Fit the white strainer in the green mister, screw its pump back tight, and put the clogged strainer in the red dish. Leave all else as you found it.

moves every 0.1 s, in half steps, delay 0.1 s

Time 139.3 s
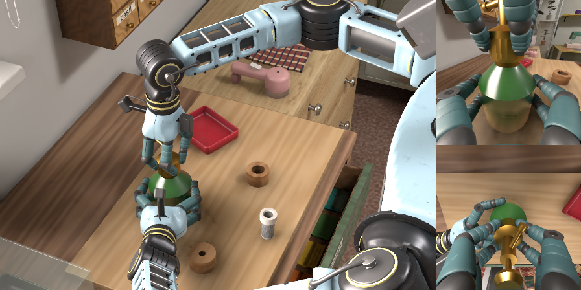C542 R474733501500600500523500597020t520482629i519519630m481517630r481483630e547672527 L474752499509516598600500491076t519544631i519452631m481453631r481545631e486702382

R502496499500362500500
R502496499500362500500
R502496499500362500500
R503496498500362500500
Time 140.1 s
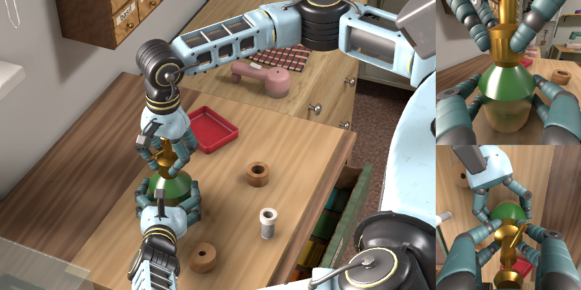C542 R474732501500600500402500521020t520483629i519519630m481517630r481483630e547672527 L474752499509516598600500490076t519544631i519452631m481453631r481545631e486702382

R503492498500406500500
R503492498500448500500
hold
R502496499t498524488i501462476m501463476r501536477
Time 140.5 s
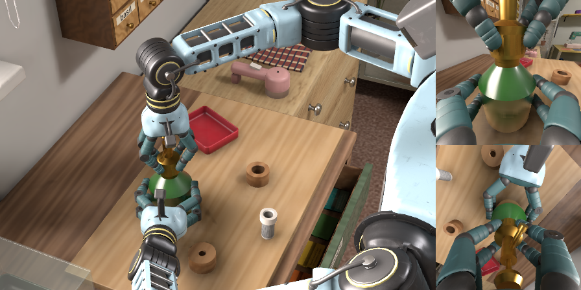C542 R474731501500600500402500480020t520483629i519519630m481517630r481483630e547672527 L474752499509516598600500490076t519544631i519452631m481453631r481545631e486702382

Rt498519491i501469483m501470483r501529484
Rt499518493i501470485m501472485r502527486
Rt499518492i502470484m502471484r502528485
Ri502470484m502471484r502528485
R503490498i502470484m502471484r502528485
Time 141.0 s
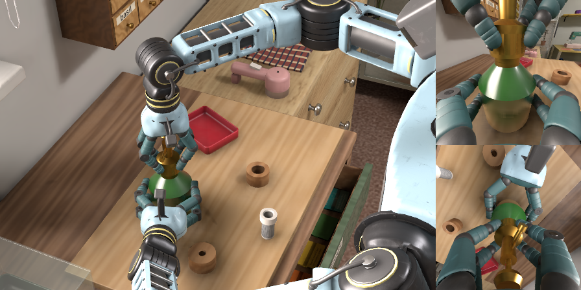C542 R474731501500600500402500480021t519482629i519519630m481518630r481483630e546672527 L474752499509516598600500490076t519544631i519452631m481453631r481545631e486702382

R503476498i502470484m502471484r502528485e499484498 Le499500503
R502452499i502470484m502471484r502528485
R502424499i502470484m502471484r502528485
R508412502t499522490i502466481m502467481r502532482
